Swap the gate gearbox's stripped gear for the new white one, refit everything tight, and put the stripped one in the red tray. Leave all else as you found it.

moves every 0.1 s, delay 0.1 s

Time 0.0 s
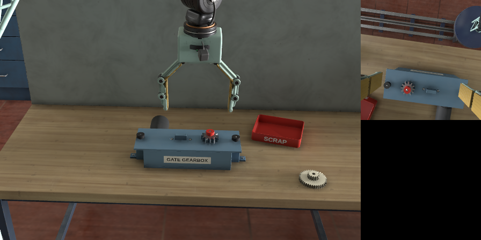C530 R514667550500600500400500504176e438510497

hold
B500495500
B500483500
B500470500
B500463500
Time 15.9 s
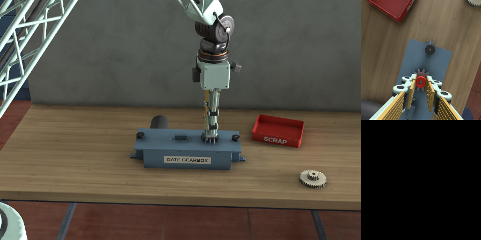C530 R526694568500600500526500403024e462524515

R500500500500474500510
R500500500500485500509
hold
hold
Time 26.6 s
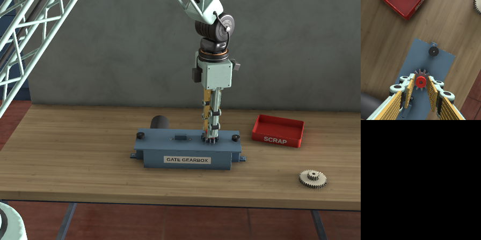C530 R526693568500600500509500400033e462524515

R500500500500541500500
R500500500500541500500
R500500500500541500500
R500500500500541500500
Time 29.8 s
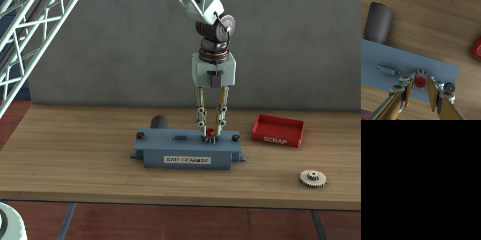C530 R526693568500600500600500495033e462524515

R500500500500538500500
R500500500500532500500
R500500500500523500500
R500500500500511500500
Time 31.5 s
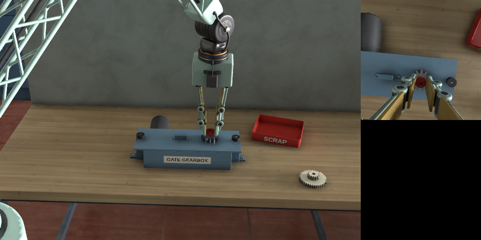C530 R526693568500600500599500513025e462524515

R500500500500459500500
R500500500500459500500
R500500500500459500500
R500500500500459500500
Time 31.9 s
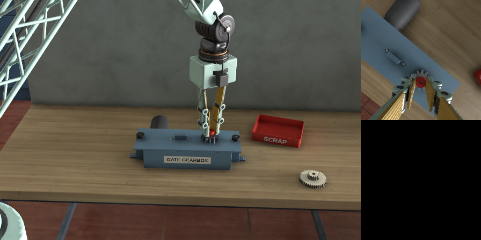C530 R526693568500600500579500561025e462524515

R501500500500459500500
R501500500500459500500
R500500500500459500500
R500500500500459499500
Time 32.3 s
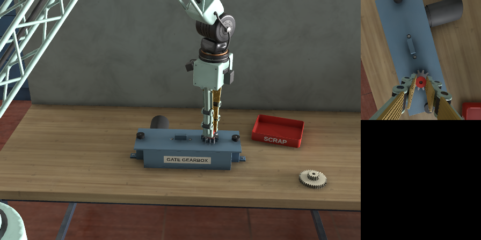C530 R526693568500600500530500595025e462524515

R500500500500459499500
R500500500500458500500
R500500501500458500500
R500500500500459500500
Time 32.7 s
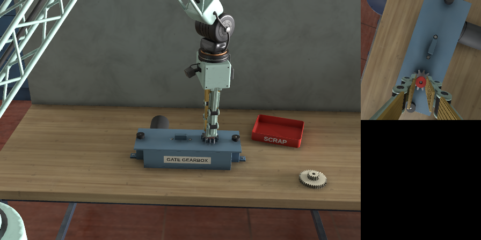C530 R526693568500600500470500595025e462524515

R500500500500459500500
R500500500500459500500
R500500500500459500500
R500500500500459500500
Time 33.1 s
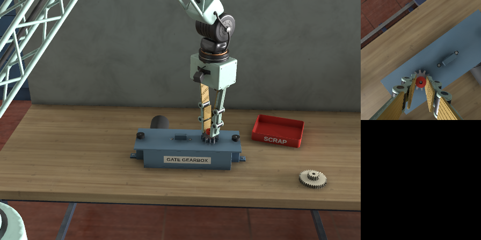C530 R526693568500600500421500561025e462524515

R500500500500459500500
R500500500500459500500
R500500500500459500500
R500500500500459500500
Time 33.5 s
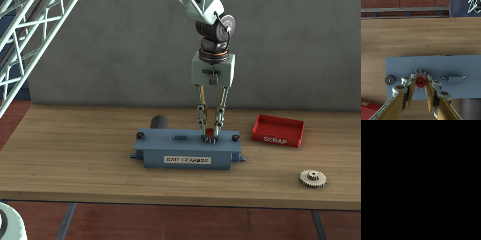C530 R526693568500600500400500498025e462524515

R500500500500459500500
R500500500500459500500
R500500500500459499500
R500499500500459500500
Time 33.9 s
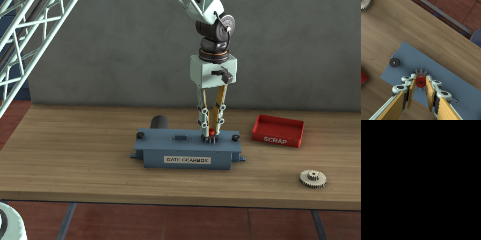C530 R526693568500600500415500448025e462524515

R500499500500459500500
R500499500500459500500
R500498500500459500500
R500498500500459500500
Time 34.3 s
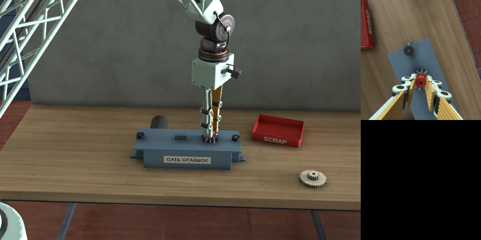C530 R526693568500600499460499409025e462524515

R500498500500459500500
R500499500500464500500
R500500500500471500500
R500500500500482500500
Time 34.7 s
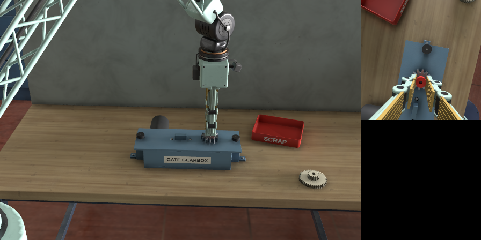C530 R526692568500600500511500401025e462524515

hold
R500500500500499500500
R500500500
hold
R500496500
R500489500
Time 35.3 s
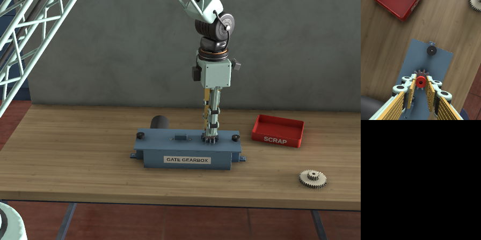C530 R526692568500600500517500402025e462524515

R500482499500503500500
R500478496500507500500
R499483485500511500500
R499493470500514501500
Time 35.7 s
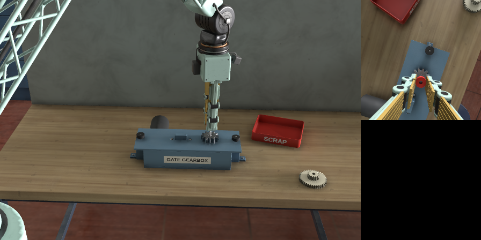C530 R526685567501600500511500401025e458519511

R499507457500516501500
R498519451500516501500
R497531454499516500500
R498538458499516500500
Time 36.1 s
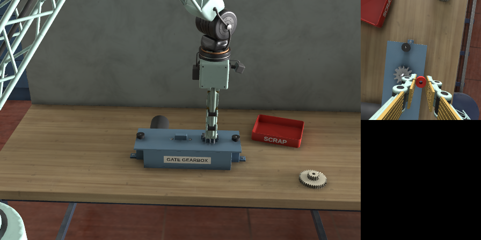C530 R525689549500600501488501401025e462517502

R498544468498517500500
R499548477498517500500
R499544487498514499500
R499535493499511499500
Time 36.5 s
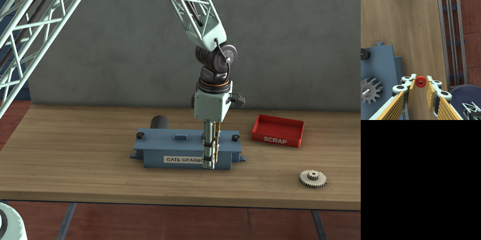C530 R524708537499600500464500407025e472525503

R500522498500507499500
R500514500
R500507500
hold
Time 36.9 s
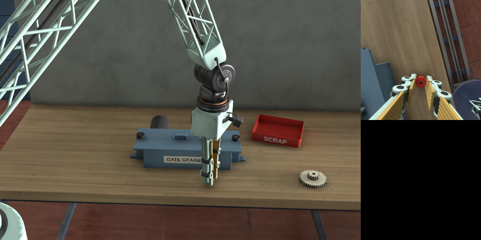C530 R524717536500600500456500410025e475529505

hold
R500500500500500500515
hold
hold
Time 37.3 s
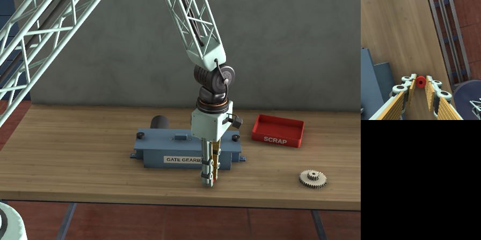C530 R524717536500600500456500410028e476529506

hold
hold
hold
R500494500
R500486500
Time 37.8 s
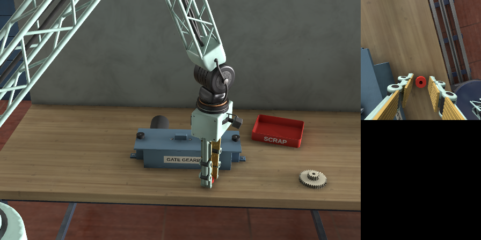C530 R524717536500600500456500410040e475529505

R499472500500503500500
R500462501500506500529
R500455506500510500500
R501454513500512501500
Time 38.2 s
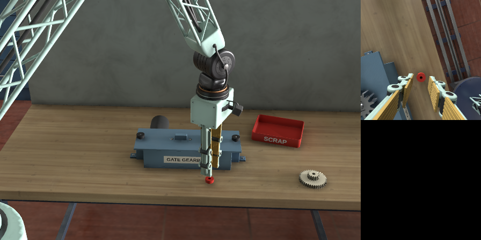C530 R524702537501600501449501414047e467520501

R501457526499512501500
R502461538499512501500
R503468548500512501500
R503474550500512501500
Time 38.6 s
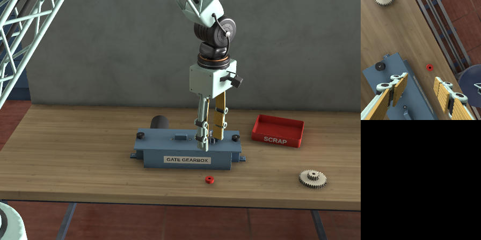C530 R525685551500600500435500424069e458515503

R502486547500511500500
R502498543501508500500
R502515528501504500500
R501529513
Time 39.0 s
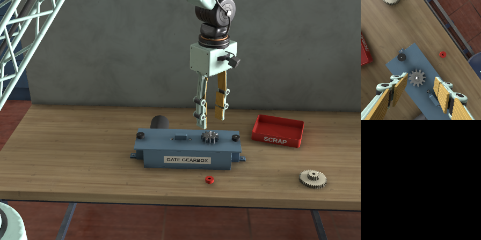C530 R526683567500600498426499433069e458520512

R500536504
R500533501
R500524500
R500516500
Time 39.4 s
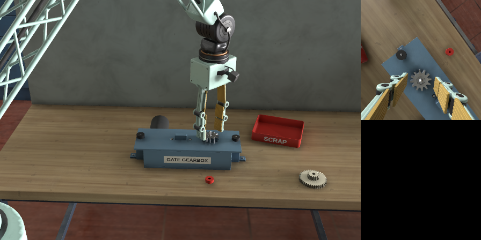C530 R526696568499600499426499433069e464526517

R500507500
hold
hold
R500500500500501500474
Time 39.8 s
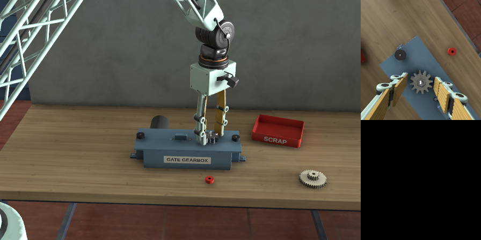C530 R526698568500600500426500433069e464527517

R500500500
R500500500500500500500
hold
hold
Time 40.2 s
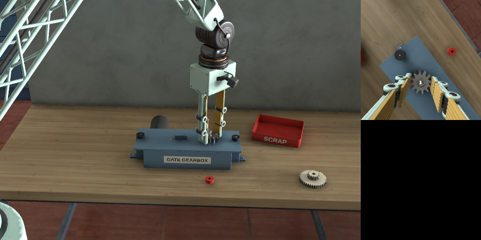C530 R526698568500600500426500433048e464527517

hold
hold
R500500500500500500493
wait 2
R500500500500500500504
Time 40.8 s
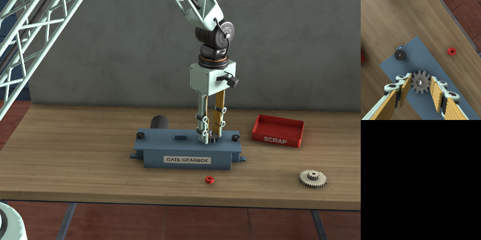C530 R526698568500600500426500433048e464527517

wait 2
R500493500
R500486500
R500475500
R501469500
R503466498
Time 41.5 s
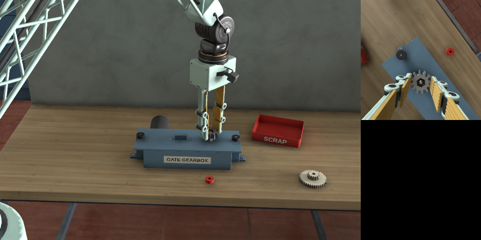C530 R526691568500600500426500433048e461522514

R509469496
R522479488500504501500
R537490481500508501500
R547504477500513500500
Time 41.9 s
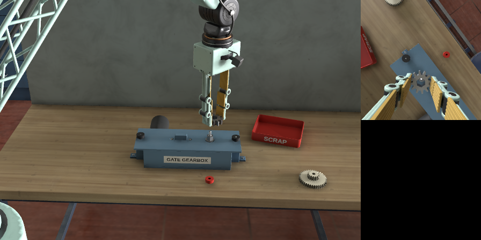C530 R532680565500600500423500436048e462520508

R549515476500515499500
R547525476500516498500
R544530477500517498500
R541536479500517498500
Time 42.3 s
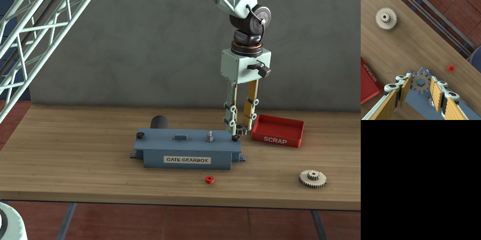C530 R552687555498600500411499454048e477530505

R537541481499516498500
R529546485499516498500
R521547489500516498500
R513541494500514497500
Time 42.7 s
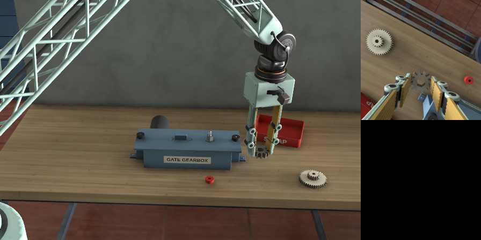C530 R566704548498600500403498476048e491544505

R506532497500511498500
R501521500
R500513500
R499505500500500499500
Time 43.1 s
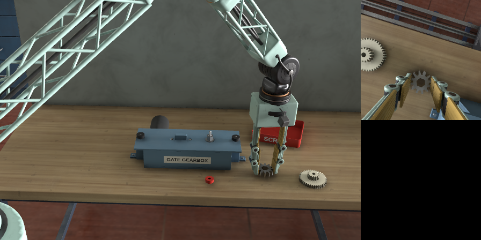C530 R568717546499600500401499489048e495550507

hold
hold
R500501500500500500520
hold
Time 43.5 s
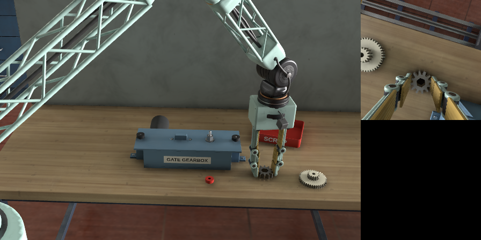C530 R568717546500600500401500489048e494549507

hold
hold
hold
hold
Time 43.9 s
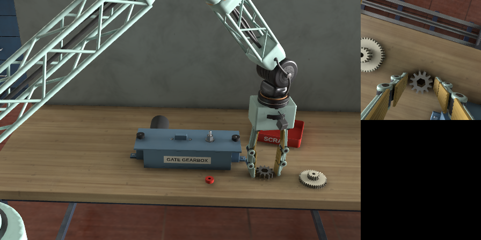C530 R568717546500600500401500489068e494549507

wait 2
R500494500
R500487500
R500475500
R499466501500501500472
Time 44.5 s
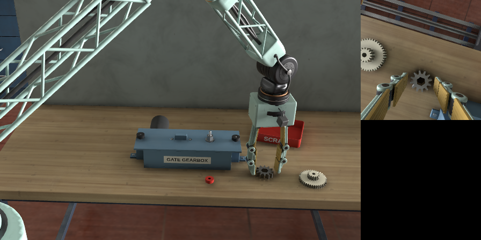C530 R568710546501600500401501489068e492546506

R493458506500503501500
R487456513500506501500
R478462522499510501500
R471470528499512501500
